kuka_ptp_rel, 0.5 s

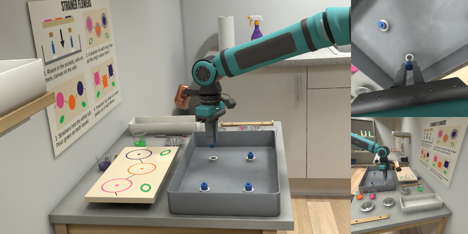R joints 24 -3 111 0 71 6, 569 -224 79, 1 0 -100, 50 87 0, 17. Camera 543 1062 550, 10 -95 -29, -99 -8 -8

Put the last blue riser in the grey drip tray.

PTP_REL {A1 -0.01, A2 0.99, A3 2.65, A4 0.01, A5 -3.65, A6 -0.01}
GRIP(0.0)
